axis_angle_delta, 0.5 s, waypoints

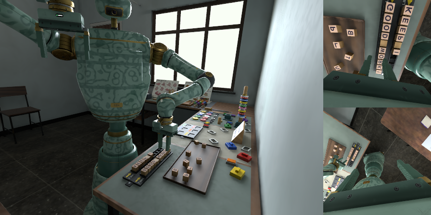R 385 -147 469, 0 0 -100, 0 -100 0, 110. L 340 208 83, 0 1 -100, -78 -62 0, 31. Base. Camera 965 6 437, -93 27 -24, 27 96 4

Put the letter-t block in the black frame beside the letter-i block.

right position: 0.0 0.0 0.0
left position: 5.7 9.1 -0.5; rotation: -0.02 0.03 -1.00 10.2
base: 0.0 0.0 0.0
